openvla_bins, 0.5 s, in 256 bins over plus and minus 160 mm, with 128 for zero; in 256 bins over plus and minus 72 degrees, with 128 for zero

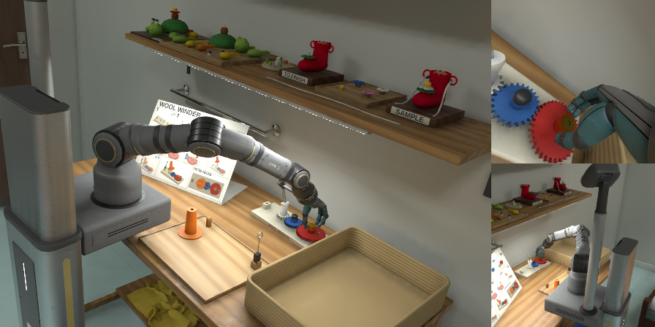R 211 192 1457, -11 91 39, 87 -10 48, 36, tips 12 15 104, 20 64 105, 6 63 105. Base. Camera 811, 10 -91 -41

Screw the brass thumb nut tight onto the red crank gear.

128 128 127 131 101 116 113 128 128 128 128 128 128 128 128 128 128 128 128
